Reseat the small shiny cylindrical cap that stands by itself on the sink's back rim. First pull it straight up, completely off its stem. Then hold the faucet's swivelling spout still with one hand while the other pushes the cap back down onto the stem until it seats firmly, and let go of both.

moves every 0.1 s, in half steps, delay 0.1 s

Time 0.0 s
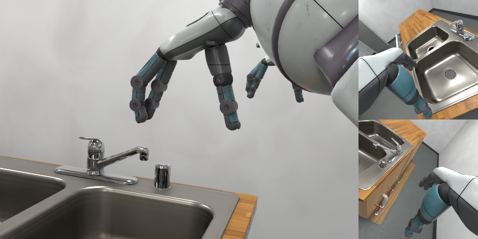C509 R577528547501600500404500529119t521486652i530630654m506630655e710498571 L508525405500600500596500471119t522514652i530370654m506370654e558522297

hold
R496500498t500503501i500497501m500496500 L496502505500498500500t500497501i500503501m500504500
R491502497t500507501i500493501m500493500 L492502510501494497500t500493501i500507501m500507500
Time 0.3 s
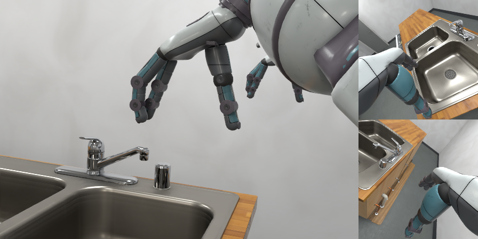C509 R577528547500600500404500529119t521487652i530629654m506629654e710498571 L508525405500600500596500471119t522513652i530371654m506371654e558522297

R480506492498500501500t500510501i500490501m500490500 L482506524503488493500t500490501i500510501m500510500
R467510486t500510500i500490500m500490500 L471510539504482492500t500490500i500510500m500510500
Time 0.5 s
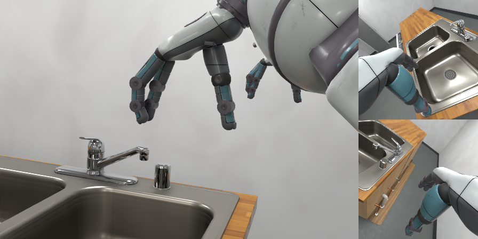C509 R575529546500600500404500529108t521494653i530621655m506623654e709496571 L507526407502600501597498475108t522506653i530379655m506377654e557522299

R452512479496500501500t500510500i500491500m500489500 L457516558507474488500t500490500i500509500m500511500
R437516474t500510500i500490500m500489500 L447520572509468484500t500490500i500510500m500511500
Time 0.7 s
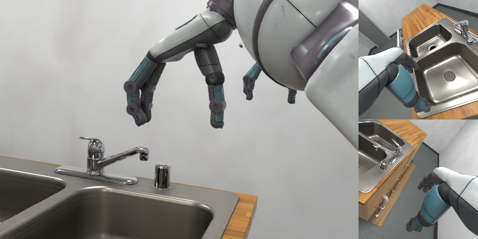C509 R571530544500600499404501529095t521500653i530615655m506616654e705492570 L503527413506600503598494484095t522500653i530385655m506384654e553521306

R426520468495500503500t500511500i500490500m500489500 L439522582508462483500t500489500i500510500m500511500e457482591
R416522464495500503500t500511500i500490500m500490500 L437524585508460483500t500489500i500510500m500510500
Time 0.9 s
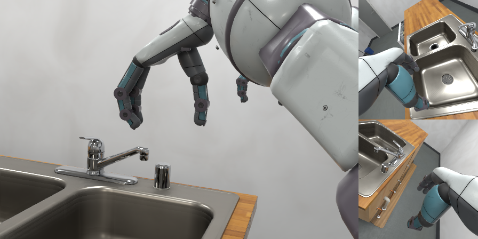C509 R563532540500600497404501529081t521507653i530608655m506609654e699487567 L497530421513599508599488497081t522493653i530392655m506391654e548520315

R411524461493500504500t500505500i500497500m500499500 L439524589511458483500t500489500i500510500m500510500
R410526459493500504500t500504500i500498500m500499500 L439528589511458483500t500490500i500511500m500511500
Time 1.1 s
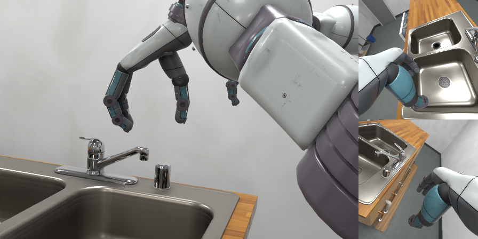C509 R554534536500600496404501529071t521512653i530604655m506605655e690481565 L491532431518597513598481511068t522486653i530398655m506398654e544519326

R410528459493500504500t500499500m500498500 L438528587511458483500t500490500i500511500m500511500e468498608
R408528460493500504500t500503500i500496500m500495500 L439528589511460483500t500491500i500505500m500505500e474498609
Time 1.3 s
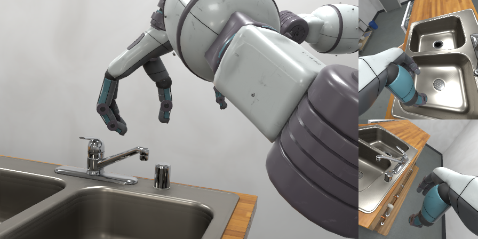C509 R545537532499600493404501529071t522513653i530604655m506605655e681477562 L485535440522596520593473524055t522480653i530405655m506405654e540519337

R410530459492500506500t500504500m500495500 L442528589511458483500t500498500i500505500m500505500e479500610
R413530459492500506500t500501500i500500499m500499500 L443530588511458483500t500498500i500504500m500504500e483504612
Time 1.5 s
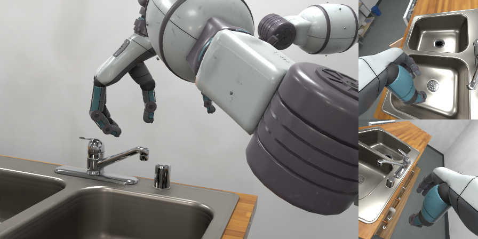C509 R536540527499600491404501529066t522515653i530601655m506601655e672475559 L479537450525593527587466537048t522476653i530408655m506408654e538519349

R413532459493500504500t500508500i500496500m500497500e415496480 L446532589511458483500t500497500m500503500e488506616
R413536459493500504500t500501500i500498500m500499500e411518492 L446534589511458483500t500496499i500504499e494508621
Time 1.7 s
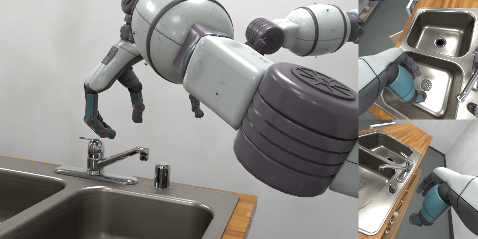C509 R527543523498599489404501528064t522516653i530601654m506601655e662474557 L473540459527590534578459548045t522476653i530411655m506410654e537519361

R414540461493500504500t500503500i500497500m500498500e411542507 L449538589509458484500t500499500i500500499e502510626
R416542464493502504500t500498500i500501500e415548509 L453540592509458484500t500499500i500501500m500501500e510510630
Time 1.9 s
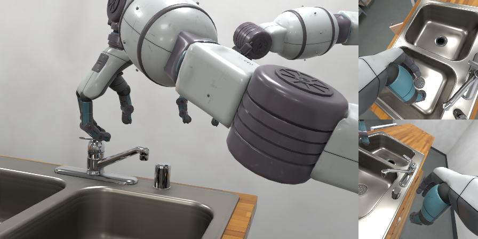C509 R518547518497599486404501528060t522518653i530599655m506599655e653477557 L468544468527587541567452557041t522473653i530412654m506410654e537520374

R425544466493502504500i500501500e420552510 L459542590511460483500i500498500m499500500
R435542467493500504500e431546505 L463544585511460483500m499500500
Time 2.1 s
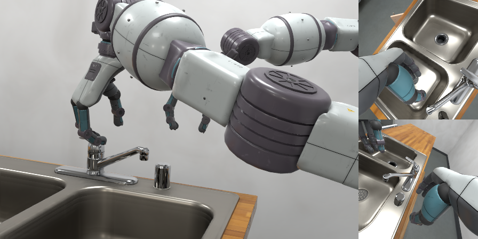C509 R509552515497599484404501529061t522518653i530599655m506599655e644483558 L463549478527584547554446564042t522474653i530412654m506411654e538521388

R447540471e442548507 L472544574508464487500i500499500m500499500
R459540474496500505500m500501500e456542506 L486544565507468488500m501500500
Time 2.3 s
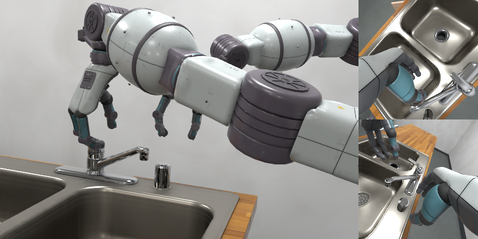C509 R504556511496598483404501528061t522517653i530599655m506599655e637487558 L460553486525581553542441569042t522473653i530411654m505411654e542522402

R470538484 L494538549506474491500
R481532486497500502500 L503536537504480492500
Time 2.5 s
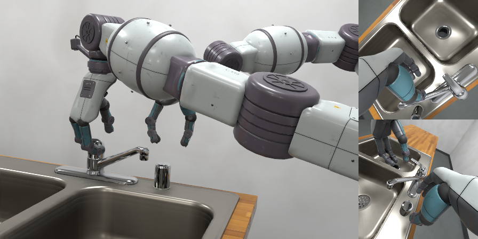C509 R500560509495598481404501529062t522517653i530599655m506599655e633490558 L459557492523578558533438571042t522473653i530411654m506411654e545524412

R491524489 L504526521502486496500
R496516493498500501500 L507516510502490499500
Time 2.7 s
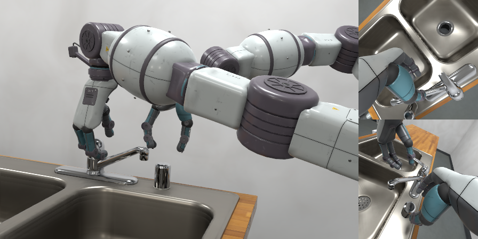C509 R499563508495598481404501528062t522517653i530599655m506600655e632491557 L460560494522577560528436572042t522473653i530411654m506411654e546525415

R499510498 L506508506
hold
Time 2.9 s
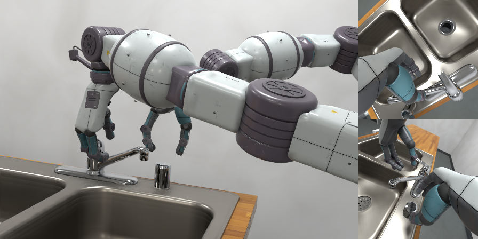C509 R499564508495598480404501529062t522517653i530599655m506600655e632491558 L460561495520577560526436572042t522473653i530411654m506411654e545526412

hold
L500500500
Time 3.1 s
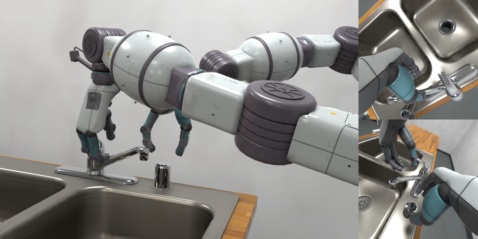C509 R499564508495598480404500529062t522517653i530599655m506600655e632491558 L461561495520577560526436572042t522473653i530411654m506411654e545527412

hold
R499510496e497514507
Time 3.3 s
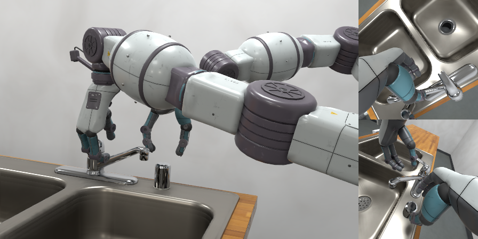C509 R499564508495598480404500529062t522517653i530599655m506600655e632491558 L461562495520577560526436572042t522473653i530411654m506411654e545527412

R498528494498500501500t500507500i500496500m500498500e494532516
R497546492t500502500i500498500e488536515
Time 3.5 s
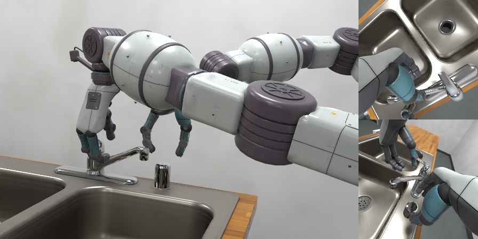C509 R499566507494598480404500528060t522518653i530599655m506599655e631494559 L461561495520577561526436572042t522473653i530411654m506411654e545527412

R495558489t500504500i500496500m500495500e483528507
R495556489t500504500i500495500m500495500e485520503
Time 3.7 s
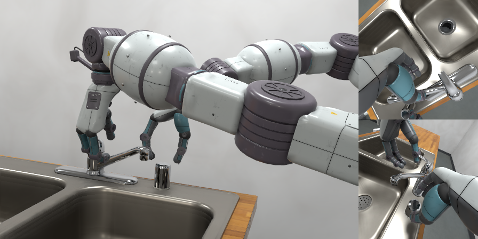C509 R498572506494598480404500529056t522521653i530597655m506597655e629497560 L461562495520577560526436572042t522473653i530411654m506411654e545527412

R498546489i500495500m500495500
R500530493t500504500i500495500m500495500
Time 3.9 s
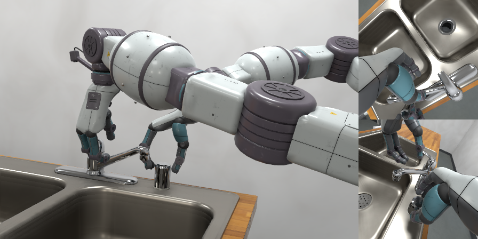C509 R498577505494598480404500529049t522524653i530593655m506593655e628499560 L460562495520577560526436572042t522473653i530411654m506411654e545527412

R499518496t500504500i500495500m500495500
R499508498t500504500i500495500m500495500
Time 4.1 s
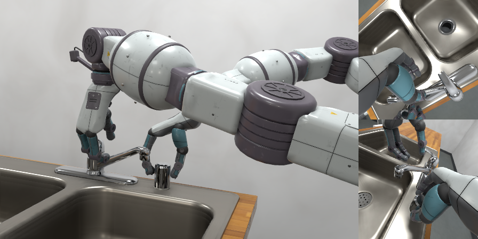C509 R498579504494598480404500529044t522526653i530590655m506590655e627500560 L461561495520577560526436572042t522473653i530411654m506411654e545527412

Rt500504500i500495500m500495500
Rt499504500i500495500m500495500
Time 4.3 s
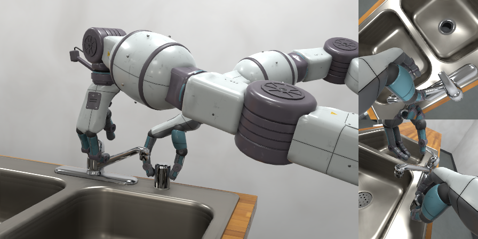C509 R498580504494598480404500529039t522528654i530587655m506587655e627500560 L461562495520577560526436572042t522473653i530411654m506411654e545527412

Rt499500500i500495500m500495500
Ri500495500m500499500
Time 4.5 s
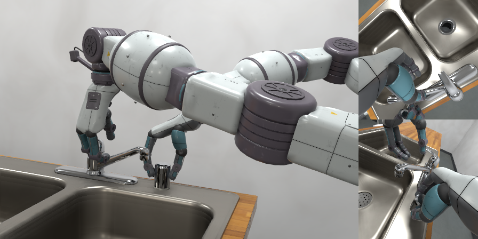C509 R498579504494598480404500529036t521528654i530583655m506585655e627500560 L461561495520577561526436572042t522473653i530411654m506411654e545527412

Rt500506499i500497499m500498499
Rt502522495i500489497m500494498
Rt503534490i500481494m500489496
